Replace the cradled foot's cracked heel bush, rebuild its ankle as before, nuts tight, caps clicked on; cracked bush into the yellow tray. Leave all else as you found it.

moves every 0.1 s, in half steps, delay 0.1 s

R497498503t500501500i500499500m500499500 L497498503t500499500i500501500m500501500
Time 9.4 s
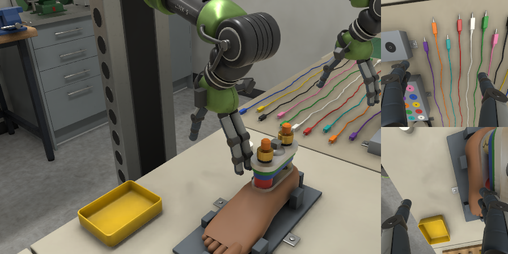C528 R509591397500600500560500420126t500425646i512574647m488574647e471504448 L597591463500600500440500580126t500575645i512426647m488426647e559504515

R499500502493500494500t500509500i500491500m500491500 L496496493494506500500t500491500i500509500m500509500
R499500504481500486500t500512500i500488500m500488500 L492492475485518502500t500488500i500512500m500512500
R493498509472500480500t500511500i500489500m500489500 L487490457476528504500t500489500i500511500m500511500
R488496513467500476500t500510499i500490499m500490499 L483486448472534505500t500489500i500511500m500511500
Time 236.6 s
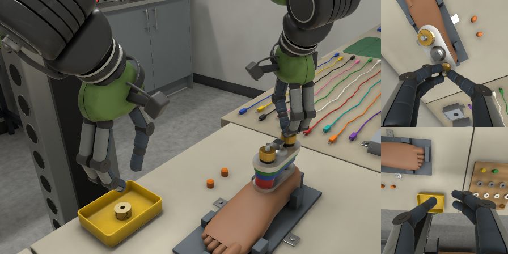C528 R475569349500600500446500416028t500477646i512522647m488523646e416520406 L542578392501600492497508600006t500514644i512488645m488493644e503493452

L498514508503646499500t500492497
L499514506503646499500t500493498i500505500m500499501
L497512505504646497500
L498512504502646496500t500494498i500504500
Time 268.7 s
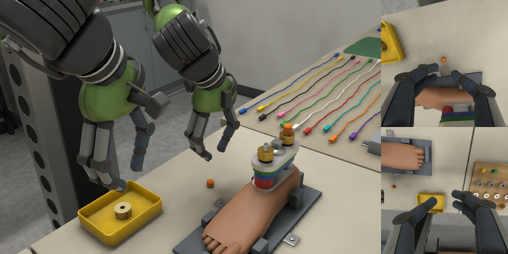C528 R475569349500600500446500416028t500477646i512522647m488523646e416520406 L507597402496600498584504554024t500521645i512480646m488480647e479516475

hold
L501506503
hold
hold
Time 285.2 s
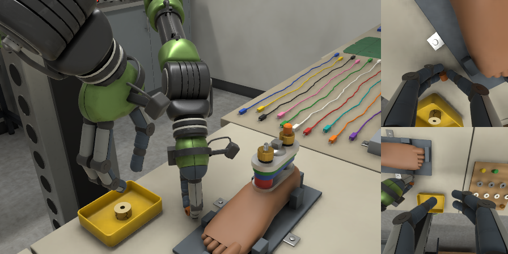C528 R475569349500600500446500416028t500477646i512522647m488523646e416520406 L497613381499600500511500401008t500513645i512491647m488484647e480515472

Lt500499500i500500499m500501500
Lt500496499i500501499m500504499
Lt500493498i500503498m500506498
Li500503499
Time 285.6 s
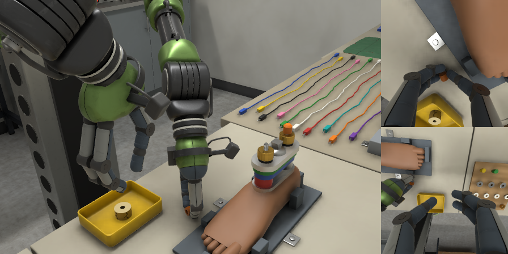C528 R475569349500600500446500416028t500477646i512522647m488523646e416520406 L497613381499600500511500401005t500511645i512494646m488485647e480515472

Lm500506498
Lm500507498
Li500501500
hold
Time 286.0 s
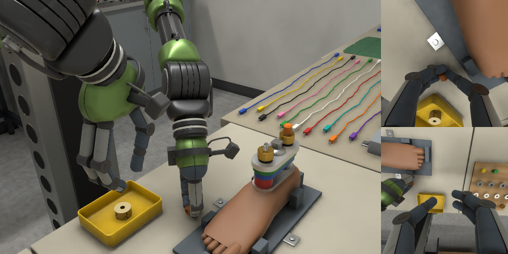C528 R475569349500600500446500416028t500477646i512522647m488523646e416520406 L497613381499600500511500401003t500510645i512496645m488484647e480515472

hold
L501490503
L501482503
L500470504
L500464504498502499500
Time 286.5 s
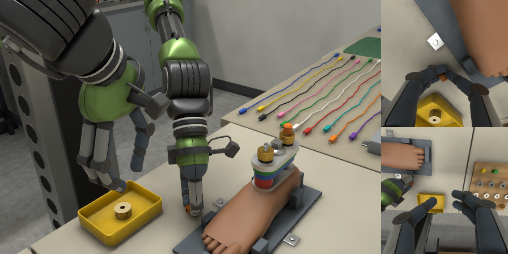C528 R475569349500600500446500416028t500477646i512522647m488523646e416520406 L497611381500600500511500401003t500510645i512496645m488484647e480515474

L500464509492510494500
L500468513486522488500
L503474521480530486500
L504480527478536482500
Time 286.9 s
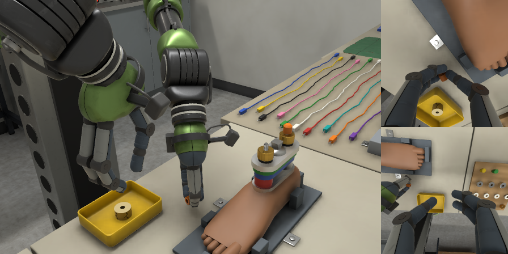C528 R475569349500600500446500416028t500477646i512522647m488523646e416520406 L497606382503600495503495400003t500510645i512496645m488484647e478519482

L507486530477536479500
L508490533478538477500
L508492533478536477500
L507494535479538476500
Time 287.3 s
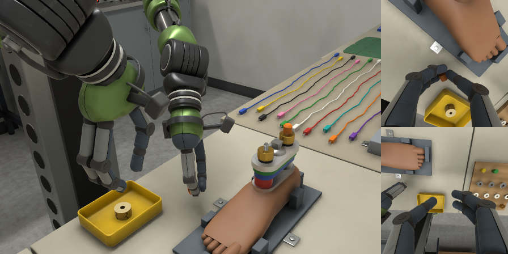C528 R475569349500600500446500416028t500477646i512522647m488523646e416520406 L499603386512597481481483403003t500510645i512496645m488484647e476523495

L507496535480536474500
L509498536481536472500
L509498536483534471500
L509500536484534469500
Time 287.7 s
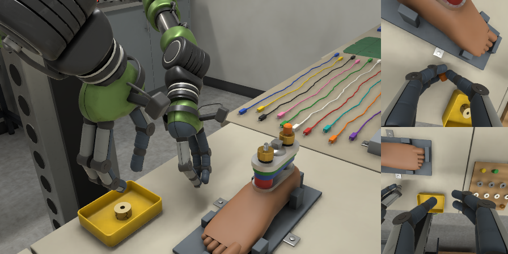C528 R475569349500600500446500416028t500477646i512522647m488523646e416520406 L500603391521592466458477412003t500510645i512496645m488484647e474524505

L508500533482534469500
L508504533483534467500
L508504533484532465500
L508504533487530464500
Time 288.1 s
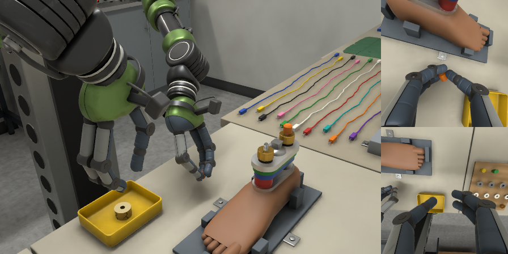C528 R475569349500600500446500416028t500477646i512522647m488523646e416520406 L502603396529583453438479424003t500510645i512496645m488484647e472525512

L508504533487530464500
L508506533488530462500
L508506533488528462500
L508508533489526461500
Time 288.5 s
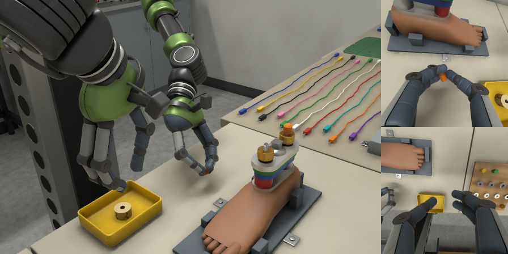C528 R475569349500600500446500416028t500477646i512522647m488523646e416520406 L504604402536573441423488438003t500510645i512496645m488484647e470525518

L508510533490524459500
L508512533490524459500m500508497
L506514532491524457500
L507514530491522457500
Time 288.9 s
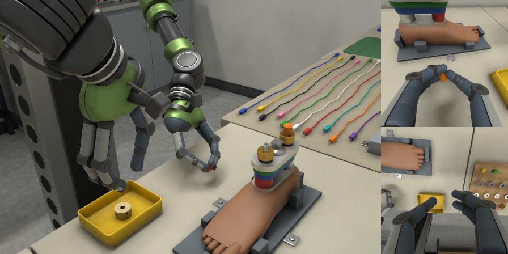C528 R475569349500600500446500416028t500477646i512522647m488523646e416519406 L505606407543559432414504450003t500510645i512496645m488485647e469525521

L506518528491520455500
L505520525492518458500
L503520520493514461500
L503518513494510468500
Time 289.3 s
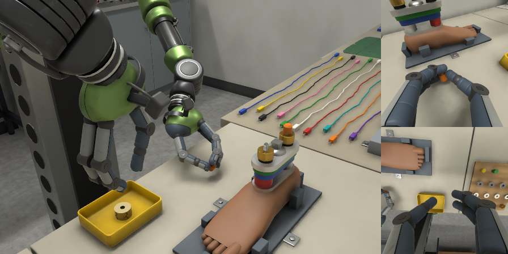C528 R475569349500600500446500416028t500477646i512522647m488523646e416519406 L506608411547545424412524460003t500511645i512496645m488485647e468525522

L501516507497506480500
L499514502498504490500
L499512502
L499510502t500497499m500506498
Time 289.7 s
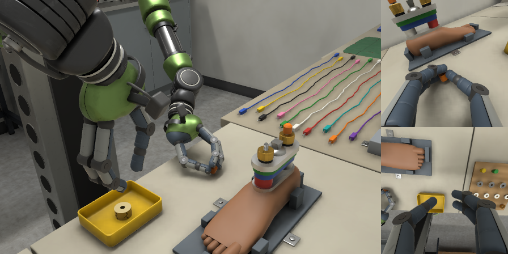C528 R475569349500600500446500416028t500477646i512522647m488523646e416519406 L507611412549537421414533462003t500511645i512496645m488485647e469525519

L499506502t500499500m500502500
Lt500501500i500499500m500499500
Lt500502500i500497500m500498500
Lt500503499i500496500m500497499
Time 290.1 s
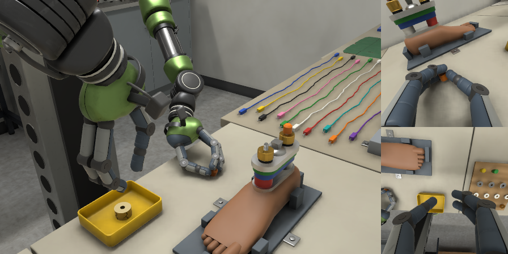C528 R475569349500600500446500416028t500477646i512522647m488523646e416519406 L507612412549537421414534462005t500512645i512496645m488483647e469525519

Lt500504500i500495501m500496500
Lt500508500i500487501m500493500
Li500487501m500496500
Lt500506501m500499500
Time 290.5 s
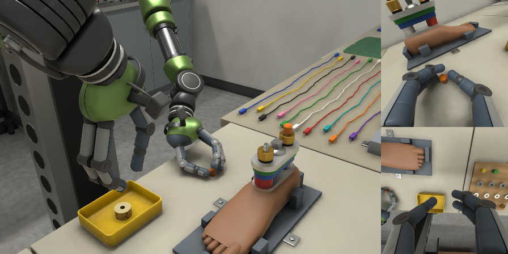C528 R475569349500600500446500416028t500477646i512522647m488523646e416519406 L507612412549537421414534462017t500518645i512488646m488478647e469525519

Li500494501m500502500
hold
Lm500501500
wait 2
L495490509
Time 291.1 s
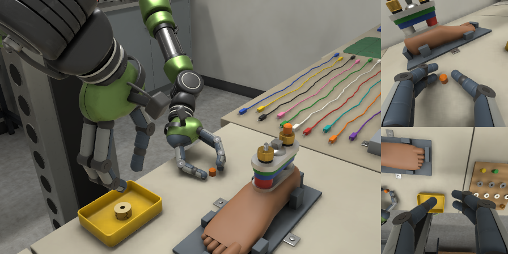C528 R475569349500600500446500416028t500477646i512522647m488523646e416519406 L507612412549537421414534462025t500522646i512480647m488479647e469525519

L493482514
L486468522
L485454524
L487436520
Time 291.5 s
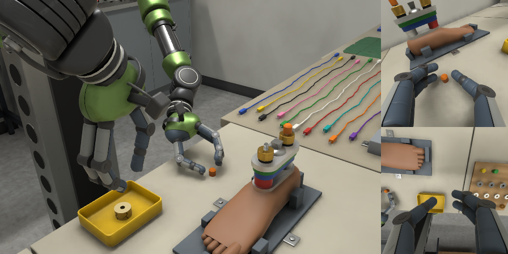C528 R475569349500600500446500416028t500477646i512522647m488523646e416519406 L505608415549538421414534462025t500522646i512480647m488479647e467524525

L494426512
L497442505
L499468502
hold
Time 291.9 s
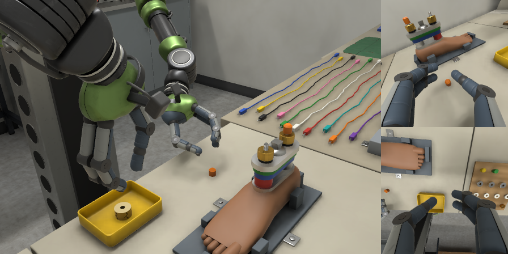C528 R475569349500600500446500416028t500477646i512522647m488523646e416519406 L504598416549538421414534462025t500522646i512480647m488479647e464523532

hold
hold
hold
hold
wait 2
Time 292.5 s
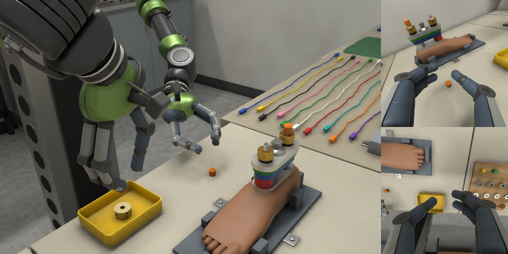C528 R475569349500600500446500416028t500477646i512522647m488523646e416519406 L504598416549537421414534462025t500522646i512480647m488479647e464523532

L497500501
hold
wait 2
L500496482502500510500
L500492460503502520500
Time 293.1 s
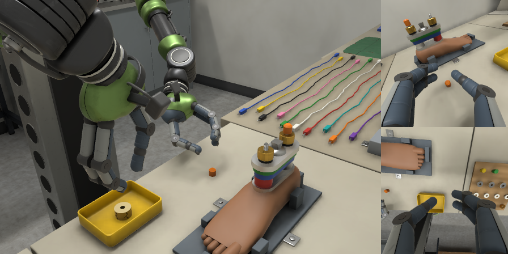C528 R475569349500600500446500416028t500477646i512522647m488523646e416519406 L504598415549538421413533462025t500522646i512480647m488479647e464523532

L501488436506502532500
L500488426510504539500
L500488426515502541500
L500490435520502540500
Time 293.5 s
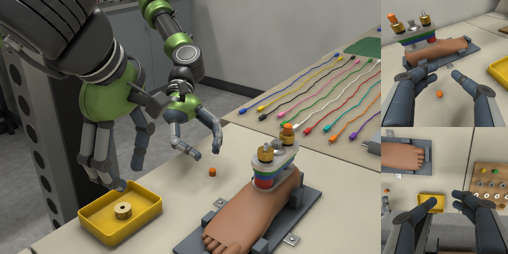C528 R475569349500600500446500416028t500477646i512522647m488523646e416519406 L504597404538550423408516465025t500522646i512480647m488479647e468525522

L500492448526500538500
L499496462528500537500
L502498474532498534500
L501500485534496531500
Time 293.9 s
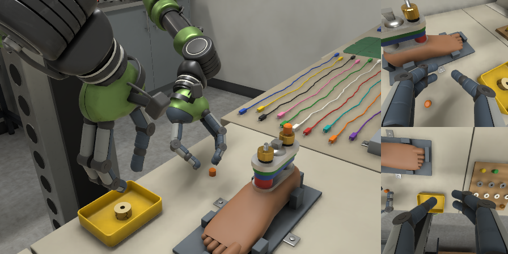C528 R475569349500600500446500416028t500477646i512522647m488523646e416520406 L504597396525569432406501466025t500522646i512480647m488479647e472525512

L503502495536492527500
L503504504536490525500
L504504513539488524500
L505504521540488523500
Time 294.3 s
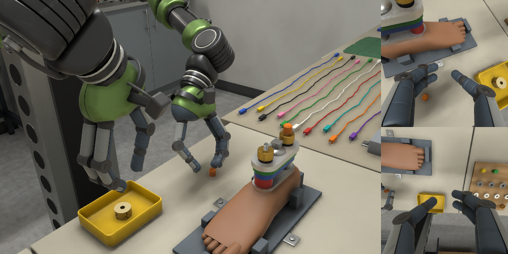C528 R475569349500600500446500416028t500477646i512522647m488523646e416520406 L504598396516585449408494461025t500522646i512480647m488479647e476524505

L506502528539488520500
L507502530540486518500
L508500538539484516500
L508498538540482514500
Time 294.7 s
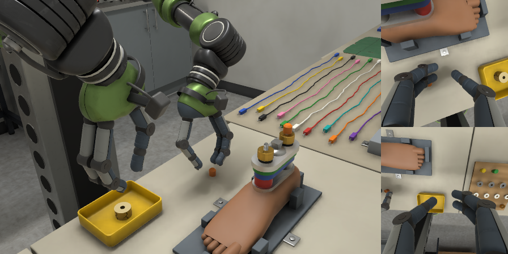C528 R475569349500600500446500416028t500477646i512522647m488523646e416520406 L505599401509595471412494453025t500522646i512480647m488479647e478524500

L508498542541482512500
L509494540539482511500
L508494538534484508500
L506494532528486507500
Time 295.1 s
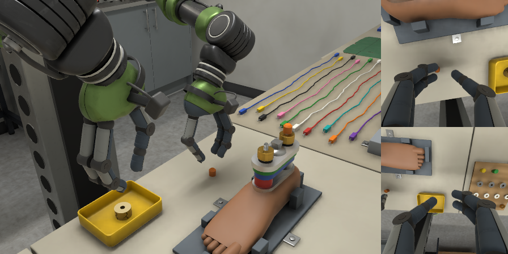C528 R475569349500600500446500416028t500477646i512522647m488523646e416520406 L506598408504600494418500443025t500522646i512480647m488479647e480523497

hold
L502496510508496502500
hold
hold
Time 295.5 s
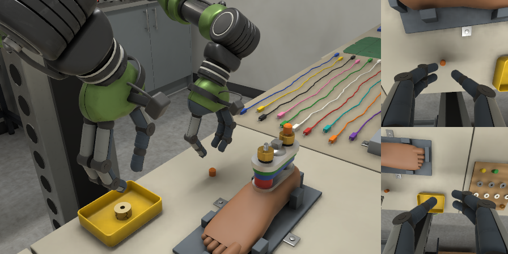C528 R475569349500600500446500416028t500477646i512522647m488523646e416520406 L507598411502600502420503440025t500522646i512480647m488479647e481523495

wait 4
L500530504
L499558506
L500570509
L501560507
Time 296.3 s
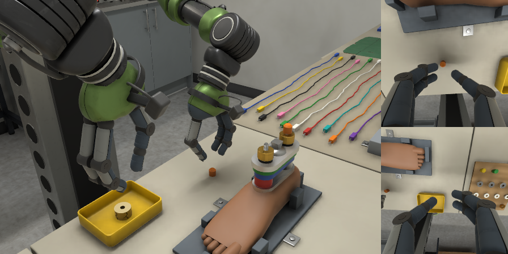C528 R475569349500600500446500416028t500477646i512522647m488523646e416520406 L507604411502600502420503440025t500522646i512480647m488479647e482522494

L500544504
L500532504
L498522504
L499514502
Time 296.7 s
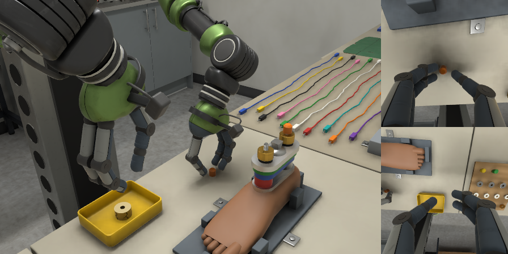C528 R475569349500600500446500416028t500477646i512522647m488523646e416520406 L507612412502600502420503440025t500522646i512480647m488479647e483522492

hold
hold
hold
Lt500495500i500505500m500505500
hold
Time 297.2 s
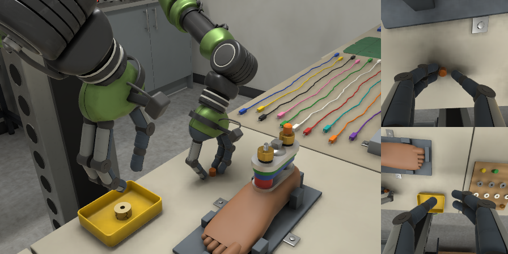C528 R475569349500600500446500416028t500477646i512522647m488523646e416520406 L507613412502600502420503440025t500521646i512480647m488479647e483521491

Lt500495500i500505500m500506500
Li500502500m500503500
Lt500496499i500503499m500503499
Lt500493497i500506498m500505498
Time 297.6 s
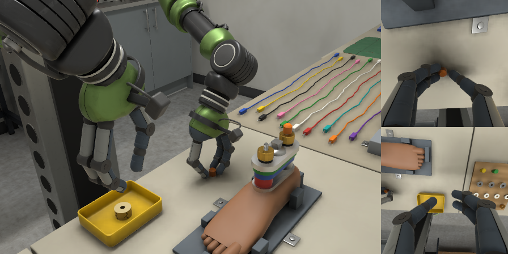C528 R475569349500600500446500416028t500477646i512522647m488523646e416520406 L507613411502600502420503440015t500516646i512485647m488485647e483521491

Lt500491497i500507498m500507498
hold
hold
Li500506498
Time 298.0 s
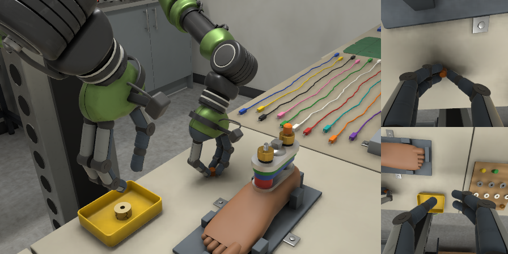C528 R475569349500600500446500416028t500477646i512522647m488523646e416520406 L507613412503600502420503440006t500511644i512488646m488488646e483521491

Lt500495498m500505498
hold
hold
L499490502
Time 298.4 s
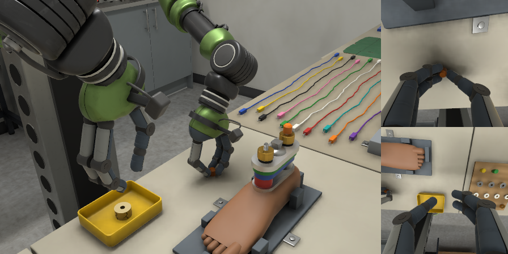C528 R475569349500600500446500416028t500477646i512522647m488523646e416520406 L507613412503600502420503440006t500511644i512488646m488489646e483521491

L499480502
L499464502
L499446502
L502422501
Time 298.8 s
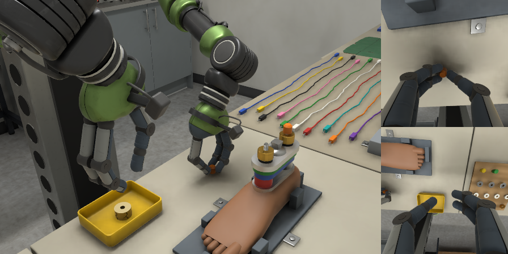C528 R475569349500600500446500416028t500477646i512522647m488523646e416520406 L507609411503600502420503440006t500511644i512488646m488489646e482522493

L504400497
L510382489
L514374480
L523372464
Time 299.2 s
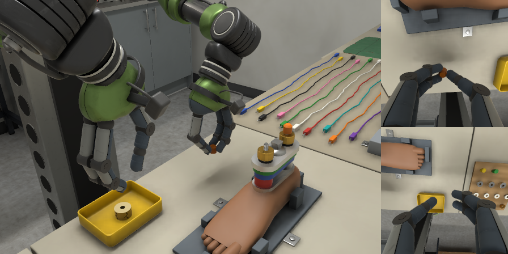C528 R475569349500600500446500416028t500477646i512522647m488523646e416520406 L508593410503600501420503440006t500511644i512488646m488489646e481523496

L533378449
L544392431
L553408417
L561430407
